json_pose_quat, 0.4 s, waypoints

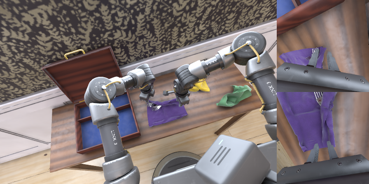R 473 -78 37, 0 0 -100, 100 0 0, 28. L 558 94 42, 1 0 -100, 80 -59 1, 28. Base. Camera 128 145 883, 51 -1 -86, -26 -95 -15
{"right": {"position": [0.473, -0.078, 0.037], "rotation": [0.001, -0.709, -0.705, 0.000], "gripper": 0.028}, "left": {"position": [0.558, 0.094, 0.042], "rotation": [0.002, 0.893, 0.451, 0.003], "gripper": 0.028}, "base": [0.000, 0.000, 0.000]}

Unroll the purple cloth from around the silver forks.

{"right": {"position": [0.473, -0.074, 0.014], "rotation": [0.000, -0.709, -0.705, -0.001]}, "left": {"position": [0.557, 0.094, 0.020], "rotation": [0.002, 0.892, 0.452, 0.003]}}
